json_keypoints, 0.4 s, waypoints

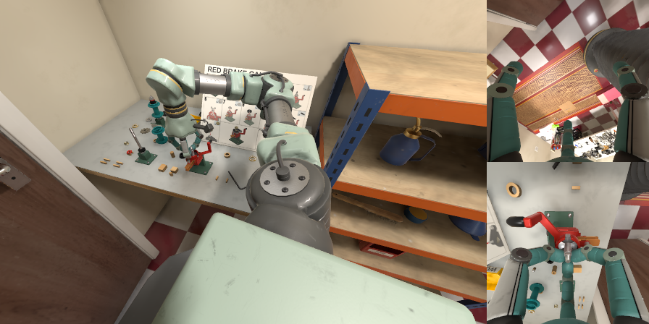R 388 -420 90, 0 0 -100, 41 91 0, 6, tips 0 -11 132, 9 5 133, -10 5 132. L 326 357 242, 0 0 -100, 0 -100 0, 142, tips 0 82 147, 71 -41 147, -71 -41 147. Base. Head -68 46. Camera 54 -75 502, 26 -65 -72, -93 -37 0
{"right": {"points": [387.4, -420.0, 210.2, 382.2, -431.9, 90.2, 393.0, -408.1, 90.2], "thumb": [0.0, -11.3, 132.4], "index": [9.5, 5.4, 132.6], "middle": [-9.6, 5.2, 132.4]}, "left": {"points": [326.0, 356.7, 361.6, 326.3, 276.1, 241.4, 326.4, 438.2, 241.9], "thumb": [0.0, 82.0, 146.6], "index": [71.1, -41.1, 146.5], "middle": [-71.1, -41.0, 146.5]}, "base": [0.0, 0.0, 0.000], "head": [-1.192, 0.800]}

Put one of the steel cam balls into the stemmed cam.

{"right": {"points": [386.6, -420.7, 209.4, 380.2, -435.3, 89.4, 393.3, -406.1, 89.4], "thumb": [0.0, -13.5, 132.3], "index": [12.2, 6.2, 132.4], "middle": [-12.6, 7.2, 132.4]}, "left": {"points": [326.8, 357.1, 361.4, 326.8, 276.0, 241.5, 326.7, 438.1, 241.4]}, "base": [0.5, 0.1, 0.000], "head": [-1.190, 0.800]}
